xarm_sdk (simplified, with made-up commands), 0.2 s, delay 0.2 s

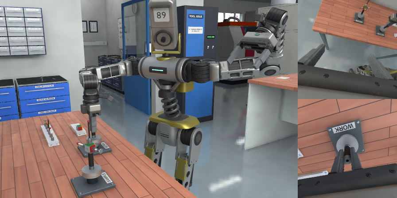R 501 -51 102, 0 0 -100, 36 93 0, 16. L 239 491 400, 61 -29 -74, -37 -93 6, 110. Base. Camera 1138 839 486, -73 -64 -23, -66 75 -1
right.set_servo_cartesian([501.0, -50.9, 101.6, -179.9, 0.1, 159.0])
right.set_gripper_position(125)
left.set_servo_cartesian([238.9, 491.2, 400.0, 175.1, -42.1, -18.2])
left.set_gripper_position(850)
base.move(0.0, 0.0, 0.0)

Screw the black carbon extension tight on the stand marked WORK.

right.set_servo_cartesian([501.1, -50.9, 101.7, -179.9, 0.0, 108.5])
right.set_gripper_position(99)
